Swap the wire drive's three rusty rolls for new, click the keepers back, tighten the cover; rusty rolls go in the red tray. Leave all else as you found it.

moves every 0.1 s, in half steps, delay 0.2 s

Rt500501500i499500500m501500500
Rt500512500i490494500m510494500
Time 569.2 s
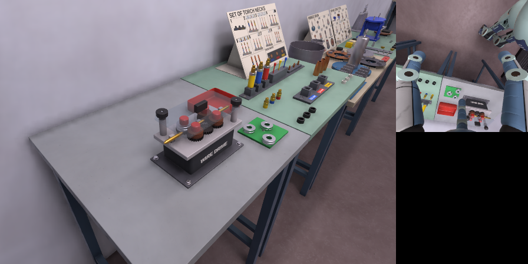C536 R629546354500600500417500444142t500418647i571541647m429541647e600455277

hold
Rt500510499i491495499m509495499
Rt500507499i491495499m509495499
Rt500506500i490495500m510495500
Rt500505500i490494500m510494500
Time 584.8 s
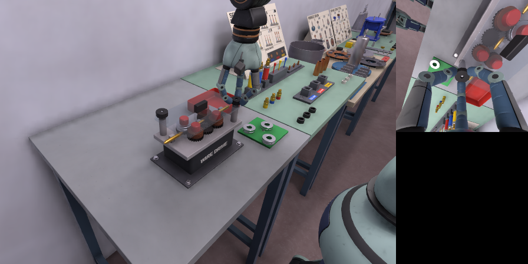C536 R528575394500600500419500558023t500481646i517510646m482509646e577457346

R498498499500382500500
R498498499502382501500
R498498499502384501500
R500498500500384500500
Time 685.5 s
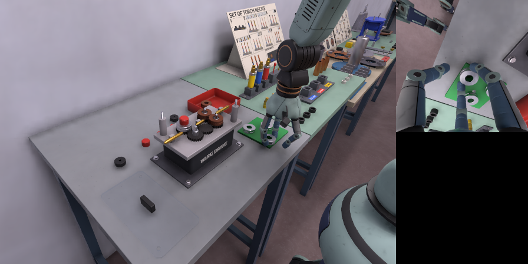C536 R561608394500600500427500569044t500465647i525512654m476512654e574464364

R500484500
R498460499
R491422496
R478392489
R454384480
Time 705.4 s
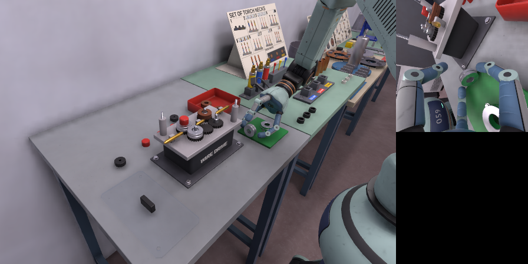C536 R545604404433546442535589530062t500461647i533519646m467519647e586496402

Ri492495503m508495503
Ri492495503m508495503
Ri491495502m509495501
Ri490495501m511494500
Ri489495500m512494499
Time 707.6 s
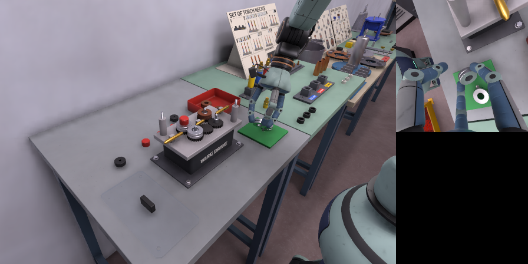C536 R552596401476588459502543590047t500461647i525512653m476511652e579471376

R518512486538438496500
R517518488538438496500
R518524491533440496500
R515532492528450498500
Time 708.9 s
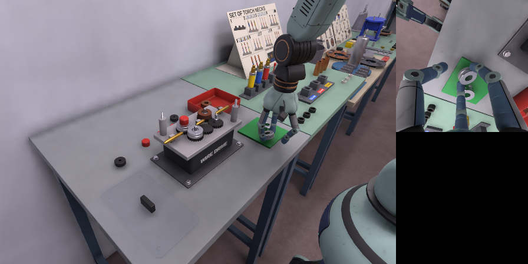C536 R560606397500600500427500568047t500461647i525511653m476511652e575464363

R500510500
hold
R500502500
R500500500
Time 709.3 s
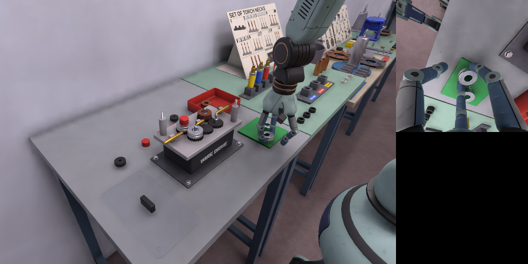C536 R559608398500600500427500568046t500461647i525511653m476511652e574465365

hold
hold
hold
hold
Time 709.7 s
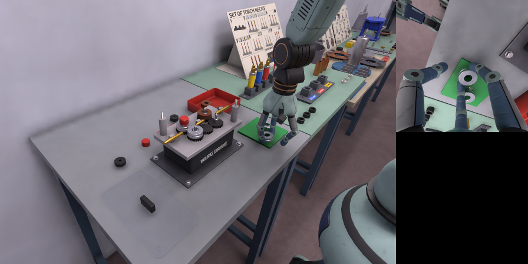C536 R559608398500600500427500568046t500461647i525511653m476511652e574465365

hold
Ri508506498m492506498
Ri507507498m493506498
Ri507507498m493507498
Ri506505498m493506498
Ri502502497m497503497
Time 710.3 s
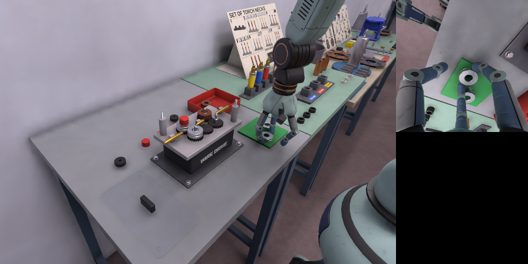C536 R559608398500600500427500568055t500461647i530516651m471515651e574465365

Ri500500497m499501498
Rm500500498
Ri500500498
Rm500500499
hold
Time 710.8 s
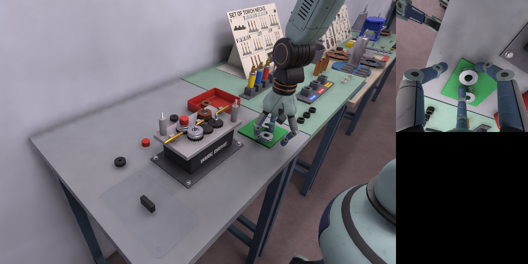C536 R559608398500600500427500568060t500461647i532518647m467519647e574465365

hold
R500502500t500502500i499500500m501499500
R500504500t500508498i491495497m509495497
Rt500504500i498499500m502499500
Rt500509498i489494497m511493497
Rt500499500i503502501m497502501
hold
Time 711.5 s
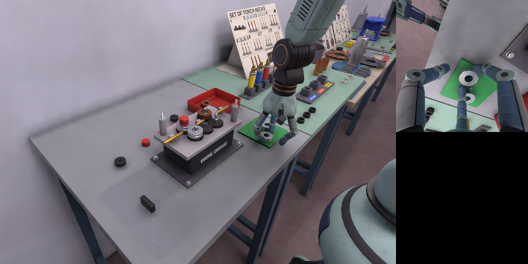C536 R559608398500600500427500568049t500466646i528516645m472516645e573466366

Rt500496501
hold
Ri491495500m510494500
Ri492495502m508495502
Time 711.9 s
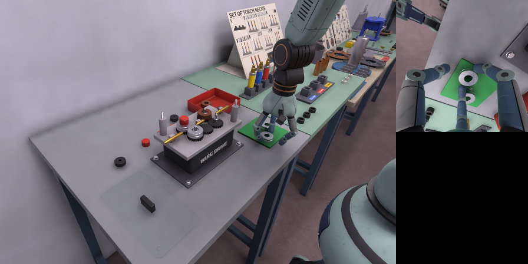C536 R559608398500600500427500568053t500465646i530517646m470517646e573466366

Ri492495502m508495502
Ri491496502m509496502
Ri491497501m509497501
Ri490498501m510498501
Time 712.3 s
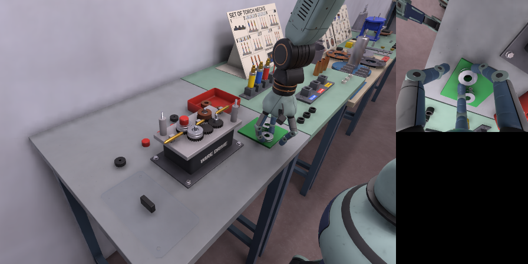C536 R559608398500600500427500568046t500465646i526514649m475513649e574466366

R503502499i489499501m512499500
Ri487499499m513498499
Ri486498498
hold
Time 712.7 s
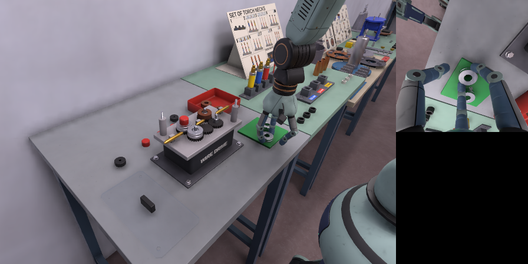C536 R560608398500600500427500568045t500465646i526513653m476513653e574465365

hold
R501484498
R501460498
R496430498
R490406497
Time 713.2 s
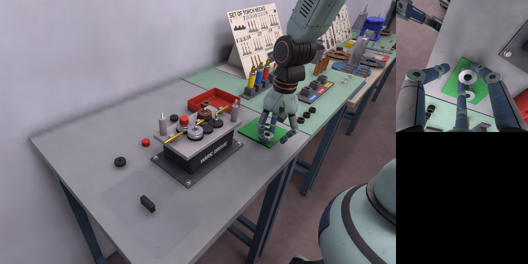C536 R560605398500600500427500568045t500465646i525513654m475513654e574464364

R477392493
R463390489
R445398484
R430410479
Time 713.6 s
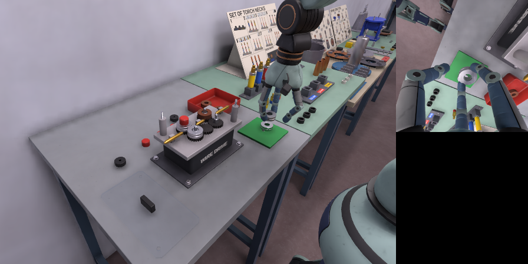C536 R556584397500600501427499568045t500465646i525513654m475513654e582456348

R414432475
R400454473
R392486469
R394518470
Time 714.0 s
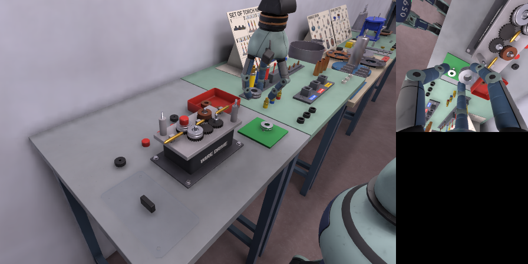C536 R539567392501600501427500568045t500465646i525513654m475513654e586453338

R419552478
R447572485
R475564492
R493546496
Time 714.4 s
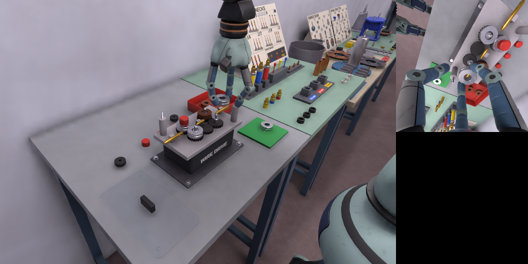C536 R520573387501600501427501568045t500465646i525513654m475513654e576457343

R500522500
hold
hold
R500502500
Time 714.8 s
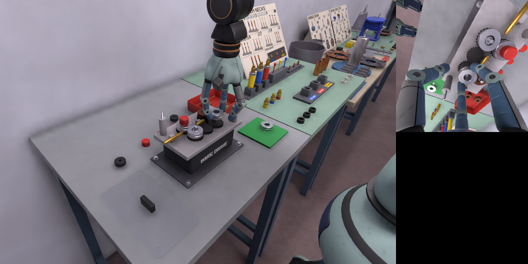C536 R518581386500600500427500568045t500465646i525513654m475513654e570460348

R501504498
R502506496
R502508496
R500510500
R500512500
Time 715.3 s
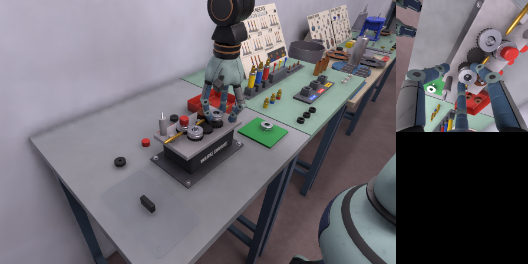C536 R518582386500600500427500568045t500465646i525513654m475513654e570460348

R500510500
R500510500
R502510501
hold
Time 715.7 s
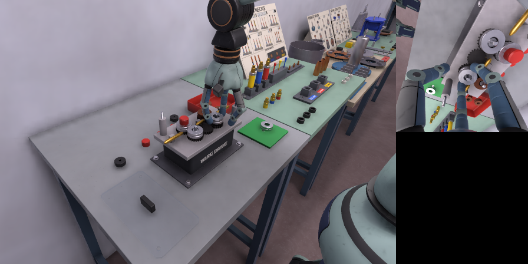C536 R518584386500600500427500568045t500465646i525513654m475513654e568460349

R500502500
hold
hold
Ri506504499m494504499
Ri508505498m492505498
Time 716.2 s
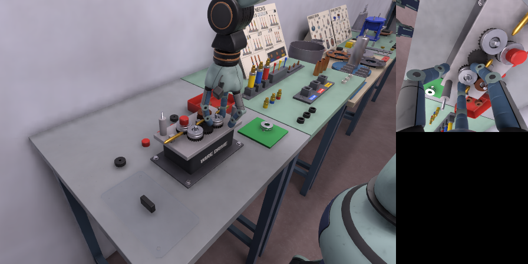C536 R518585386500600500427500568045t500465646i525513654m475513654e568461349

Ri508506498m492506498
Ri508505498m493505498
Ri503502497m497502497
Ri501501497m499501497
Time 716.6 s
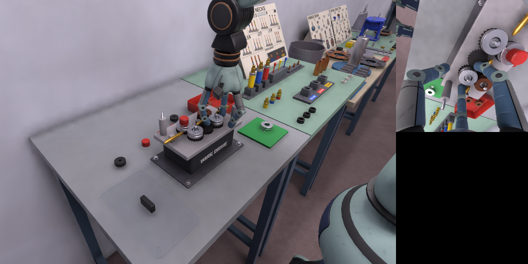C536 R518586386500600500427500568056t500465646i532518652m468518652e568461349

Ri499500497m501500497
Ri499500498m501500498
hold
Ri500500499m500500499
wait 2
R500480500
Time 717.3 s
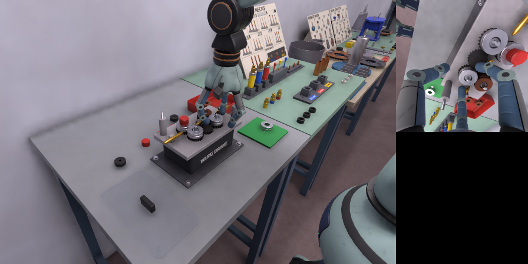C536 R518585386500600500427500568057t500465647i533519647m468519647e568461349

R500462500500492500500
R497462501500452500500
R493470505500408500500
R487472514500390500500
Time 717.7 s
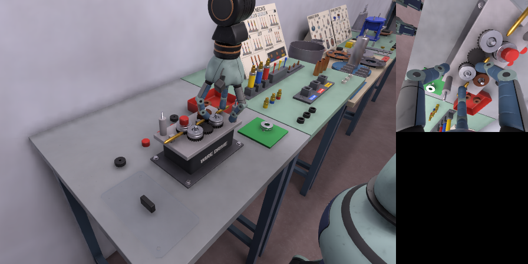C536 R518580386500600500422500563058t500465647i533519647m468519647e570460347

R482474518501388498500
R476478522501388498500
R472484526500388500500
R471492528500386500500
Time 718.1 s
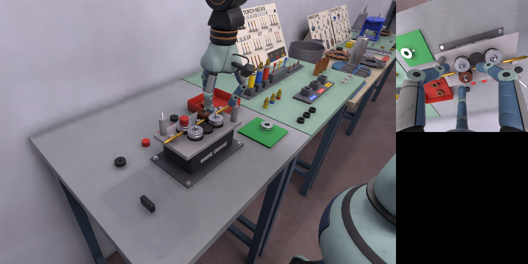C536 R515574389500600500401500485058t500465647i533519647m468519647e571459347

R473500527500384500500
R476510522500386500500
R480516517502388501500
R484524514502386501500
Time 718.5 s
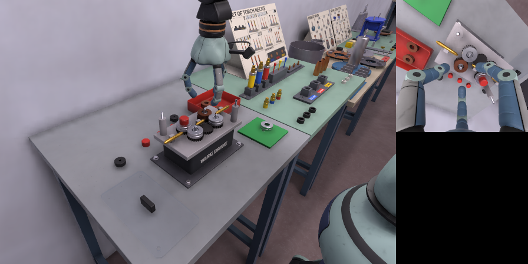C536 R509573395500600499447500415058t500465647i533519647m468519647e567462350

R488528512502388501500
R492532507500386500500
R496530505500398500500
R499532502502436501500
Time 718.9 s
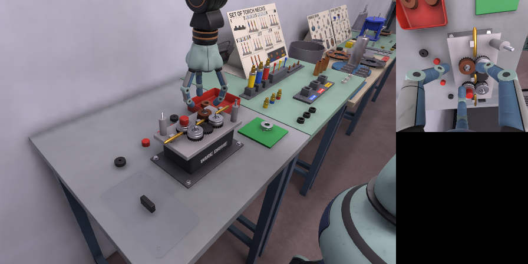C536 R506579398500600500530500405058t500465647i533519647m468519647e562465354

R502532501502476501500
R501520498
R500506500
hold
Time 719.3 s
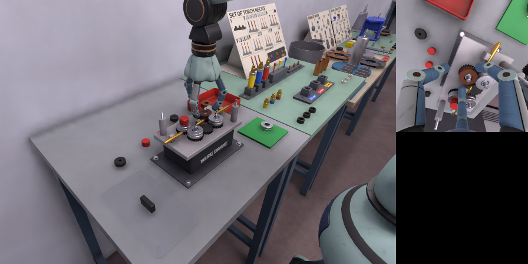C536 R505585398500600500565500424058t500465647i533519647m468519647e559467357

hold
Ri492495500m509495500
Ri492495503m508495503
Ri492495502m508495502
Ri492495502m508495502
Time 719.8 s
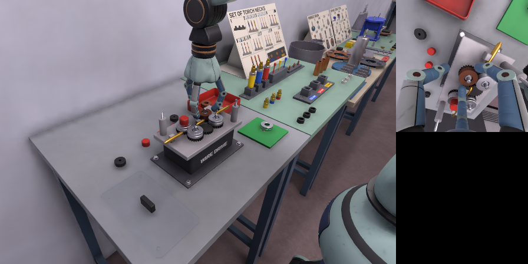C536 R505586398500600500565500424052t500465647i529517647m471517647e559468357

Ri491496502m509496502
Rm509497501
Ri489497500m511497500
Ri486496498m514497498
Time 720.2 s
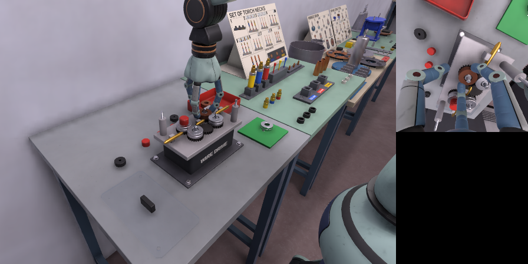C536 R506585398500600500565500424046t500465647i526514652m475513652e559468357

hold
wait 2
R500490500
R500476500
R499462502
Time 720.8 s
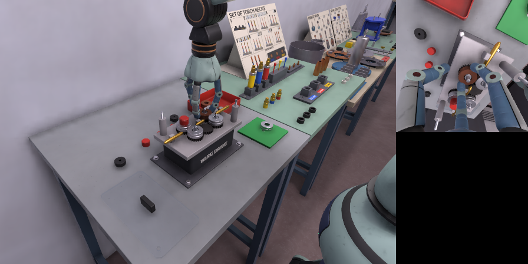C536 R506585398500600500565500424045t500465646i525513653m475512653e559468357

R500456504500506500500
R507464521500534500500
R516482544500564500500
R526506573498576499500
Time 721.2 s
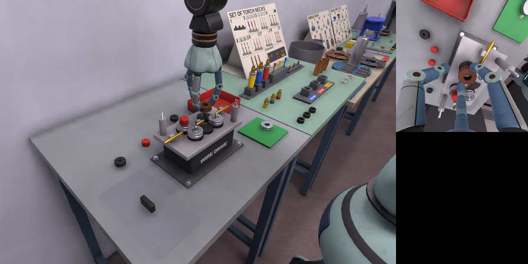C536 R506578399500600500563500422045t500465646i525512654m475512654e562465354

R535524597498578499500
R538534608500578500500
R537538605502578501500
R539542606502580501500
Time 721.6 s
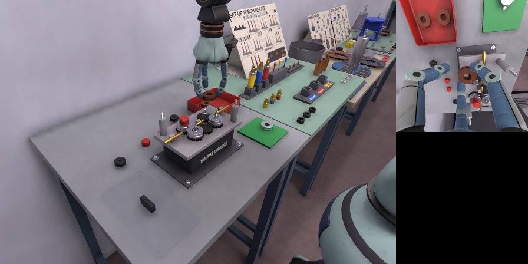C536 R511578414500600499514499401044t500465646i525512654m475512654e562468361

R538544604502576501500
R538546604501572498500
R537546601501562498500
R535542593502538501500
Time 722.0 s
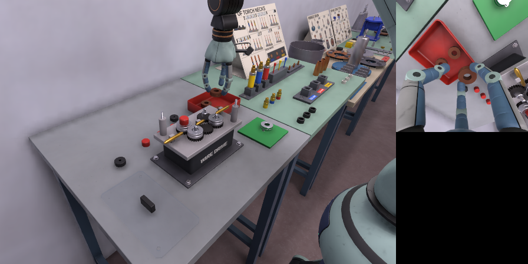C536 R520587437500600499456499410044t500465646i525512654m475512654e561477376

R528534579
R516520544
R505506513
hold
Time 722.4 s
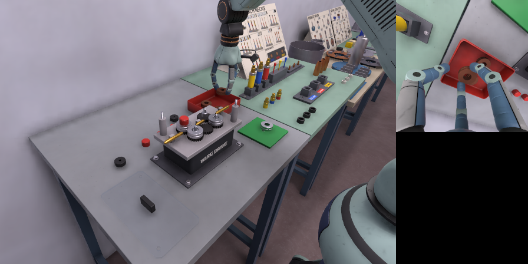C536 R528597456500600499431499427044t500465646i525512653m475512654e562490389

hold
hold
R498532499
R498562499
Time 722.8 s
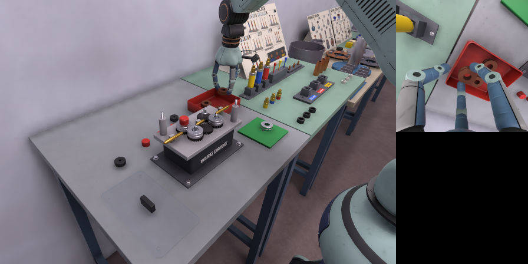C536 R529597458500600500432500427044t500465646i525512653m475512654e563491390

R498556499
R500534500
R501518498
hold
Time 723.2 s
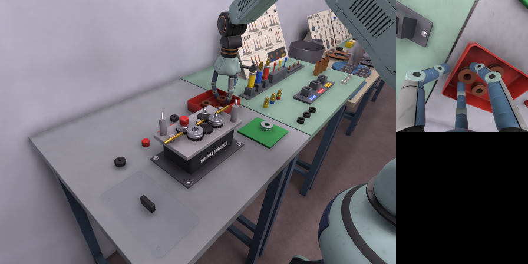C536 R529607458500600500432500427044t500465646i525512653m475512654e561496393

hold
Ri507504499m494504499
Ri507506498m492506498
Ri507507498m493507498
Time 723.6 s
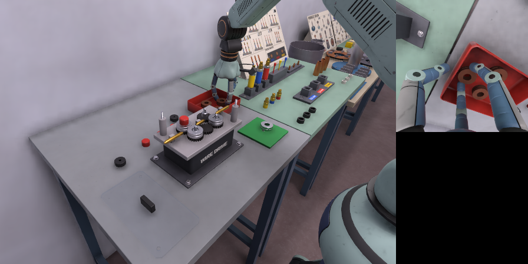C536 R529609458500600500432500427044t500465646i525511653m475512654e561497394

Ri507506498m493506498
Ri504503497m496503497
Ri502501497m498501497
Ri499500497m501499497
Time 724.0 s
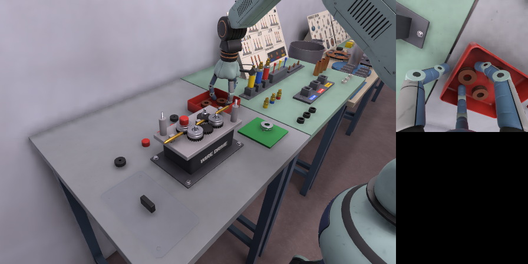C536 R529609458500600500432500427058t500465647i533518651m467519651e561497394

hold
hold
Ri500500499m500500499
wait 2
R500480500
R503460499501496498500
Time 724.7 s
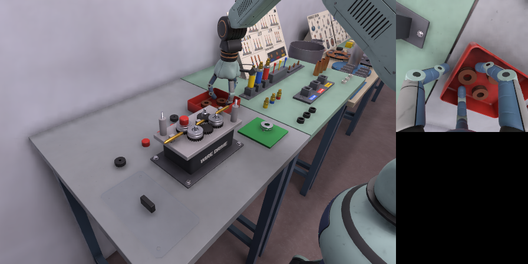C536 R529609458500600500432500427057t500465647i532518647m467518647e561497394

R513446486501480498500
R527442469500462500500
R546456447500454500500
R563480426498454499500
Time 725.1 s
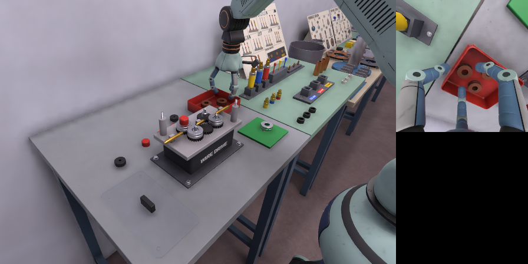C536 R531600456500600500440500420057t500465647i532518647m467518647e562492391

R569498418498454499500
R572510417498454499500
R572518417498454499500
R568520420499458497500
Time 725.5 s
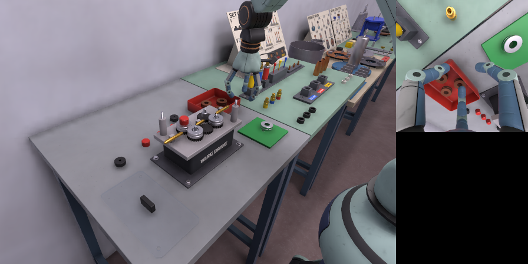C536 R544596439500600500472500404057t500465647i532518647m467518647e569477380

R563522426501474498500
R552520439500490500500
R530512466498498499500
R510502489
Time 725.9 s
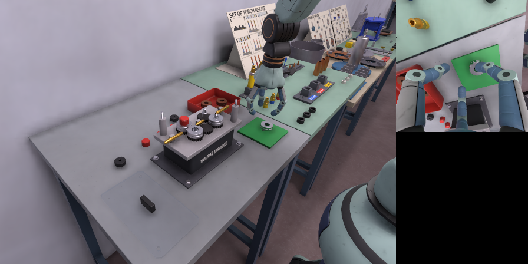C536 R558601422500600501497501400057t500465647i532518647m467518647e575469372

hold
hold
hold
R499518502
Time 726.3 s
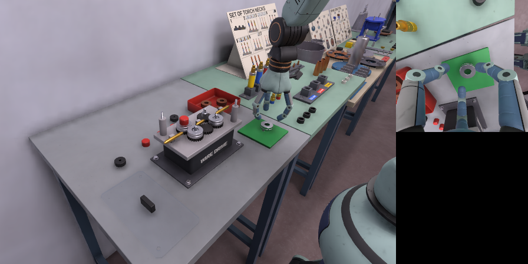C536 R561601419500600500497500400057t500465647i532518647m467518647e576468371

R499532502
R500532500
R502524501
R500514500
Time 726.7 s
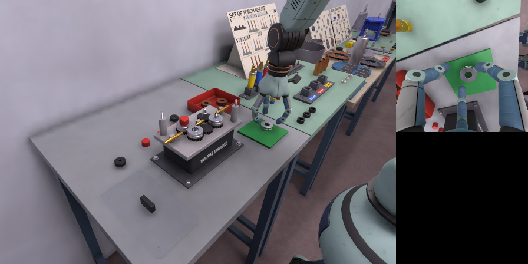C536 R560606420500600500497500400057t500465647i532518647m467518647e575470373

hold
R500500500
hold
Ri491495500m508496500
Ri492496503m508496503
Ri492495502m508496502
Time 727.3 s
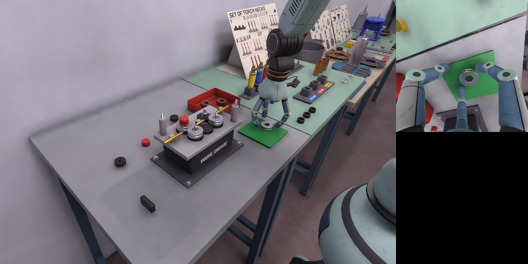C536 R561608420500600500497500400057t500465647i532518647m467518647e575471376

Ri492495502m508495502
Ri492495502m508495502
Ri491496501m509496501
Ri489498501m511497501
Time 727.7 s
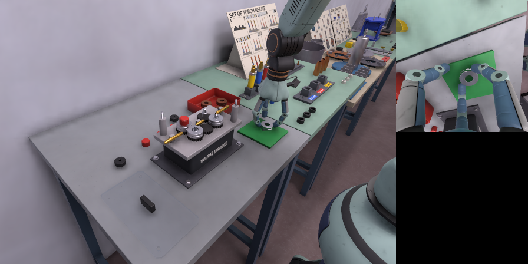C536 R561608419500600500497500400047t500465647i525514650m473515650e575471376

Ri486497498m514498499
hold
Ri486498497
hold
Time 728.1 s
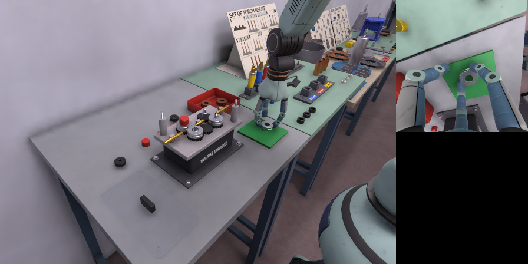C536 R561608420500600500497500400044t500465646i524512653m475512653e575471375

hold
R500484500
R498460499500498500500
R491426496500484500500
R480402490500468500500
R456396481500462500500
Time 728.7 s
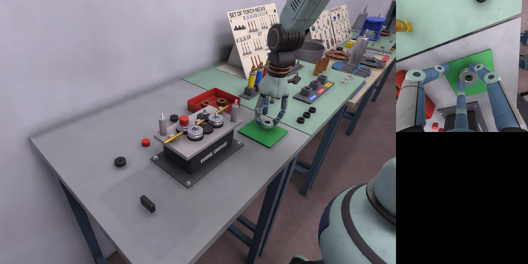C536 R560604420500600500498500400044t500465646i524511654m475512654e576469373

R434406472500460500500
R413422464498460499500
R399440457498462499500
R389458454497464501500
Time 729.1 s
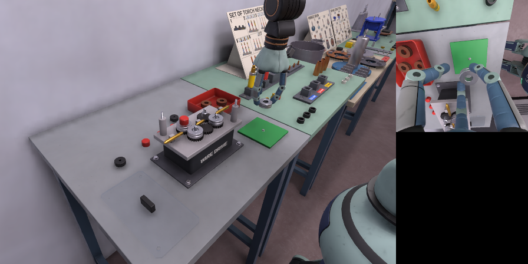C536 R551583416500600501524501403044t500465646i523511654m475512654e579460357

R387476453497466501500
R383490452499466502500
R387504453499468502500
R406520460499478502500
